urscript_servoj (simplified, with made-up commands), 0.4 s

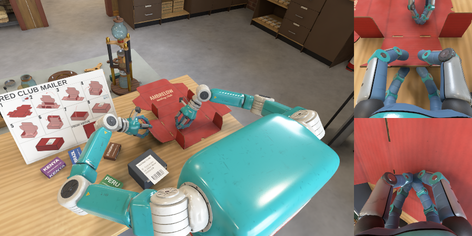R joints 51 36 -48 92 -100 69 7, 482 -71 14, 2 57 -82, -71 -57 -42, 0, tips 0 -7 122, 7 0 120, 0 5 121, -9 0 123. L joints 51 45 -47 87 -68 58 -105, 503 96 81, 0 -84 -54, -71 -38 59, 23, tips 0 19 121, 18 0 121, 0 -17 120, -17 0 120. Torso joints 393. Base. Camera -119 420 861, 55 -43 -71, -55 -83 8
right: servoj([0.8959, 0.6334, -0.8398, 1.6031, -1.7418, 1.2061, 0.1141])
right: rq_move(255)
right: set_thumb([0.000, -0.007, 0.122])
right: set_index([0.007, 0.000, 0.120])
right: set_middle([0.000, 0.005, 0.121])
right: set_ring([-0.009, 0.000, 0.123])
left: servoj([0.8968, 0.7914, -0.8165, 1.5238, -1.1907, 1.0111, -1.8272])
left: rq_move(208)
left: set_thumb([0.000, 0.019, 0.121])
left: set_index([0.018, 0.000, 0.121])
left: set_middle([0.000, -0.017, 0.120])
left: set_ring([-0.017, 0.000, 0.120])
set_torso([0.393])
set_base([0.000, 0.000, 0.0000])

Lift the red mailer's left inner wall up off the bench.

right: servoj([0.8853, 0.6215, -0.8514, 1.5806, -1.7464, 1.1987, 0.0983])
right: set_thumb([0.000, -0.005, 0.120])
right: set_index([0.005, 0.000, 0.120])
right: set_middle([0.000, 0.004, 0.121])
right: set_ring([-0.005, 0.000, 0.121])
left: servoj([1.3276, 0.6648, -1.0765, 1.5080, -1.4477, 1.1922, -1.3280])
left: rq_move(165)
left: set_thumb([0.000, 0.024, 0.124])
left: set_index([0.025, 0.000, 0.123])
left: set_middle([0.000, -0.034, 0.126])
left: set_ring([-0.030, 0.000, 0.125])
set_base([0.000, 0.000, 0.0001])
